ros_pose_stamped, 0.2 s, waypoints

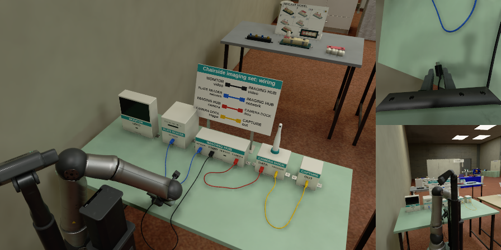R -114 -296 40, 54 -31 -78, -84 -23 -50, 22. Base. Camera -628 433 1071, 36 -72 -59, -90 -44 0
pose: {position: {x: -0.1137, y: -0.2963, z: 0.0397}, orientation: {x: -0.713, y: 0.619, z: -0.324, w: 0.067}}
gripper: {position: 0.0217}
base: {forward: 0.0000, left: 0.0000, turn_left: 0.000}

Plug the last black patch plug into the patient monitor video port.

pose: {position: {x: -0.1155, y: -0.2972, z: 0.0277}, orientation: {x: -0.693, y: 0.631, z: -0.337, w: 0.086}}
base: {forward: -0.0006, left: 0.0000, turn_left: 0.000}
